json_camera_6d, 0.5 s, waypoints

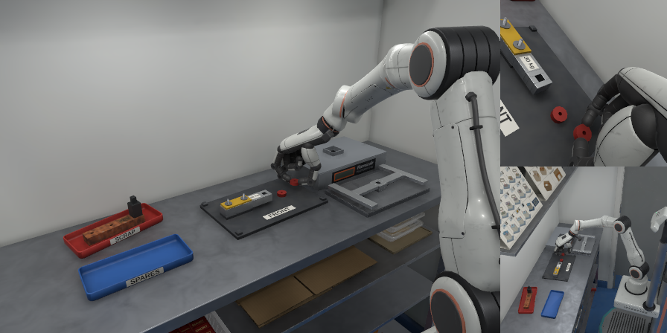R 133 51 1107, 0 91 42, -86 -21 47, 9, tips 24 44 154, 26 87 156, 9 62 92, -14 58 82, -30 58 74. Base. Camera 531, -3 -92 -40
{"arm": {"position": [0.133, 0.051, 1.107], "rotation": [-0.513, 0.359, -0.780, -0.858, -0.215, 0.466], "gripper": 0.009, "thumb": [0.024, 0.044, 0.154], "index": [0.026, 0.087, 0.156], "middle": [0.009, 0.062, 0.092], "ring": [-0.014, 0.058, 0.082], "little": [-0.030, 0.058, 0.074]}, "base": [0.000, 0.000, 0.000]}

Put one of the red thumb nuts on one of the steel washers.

{"arm": {"position": [-0.027, 0.061, 0.988], "rotation": [-0.781, 0.269, -0.563, -0.624, -0.325, 0.710], "gripper": 0.000, "thumb": [0.025, 0.048, 0.153], "index": [0.026, 0.084, 0.155], "middle": [0.009, 0.064, 0.089], "ring": [-0.015, 0.061, 0.079], "little": [-0.030, 0.059, 0.072]}, "base": [0.000, 0.000, 0.000]}
